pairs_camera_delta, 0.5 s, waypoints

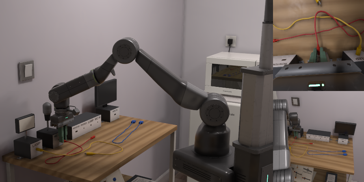R -337 221 1807, -1 98 22, -49 19 -85, 10. Base. Camera 667, 1 -97 -22

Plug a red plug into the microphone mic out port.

position x=-16 y=-4 z=+9 rotation rx=+1.2 ry=-0.5 rz=+2.2 grip=-10 | base forward=+0 left=+0 turn_left=+0.0
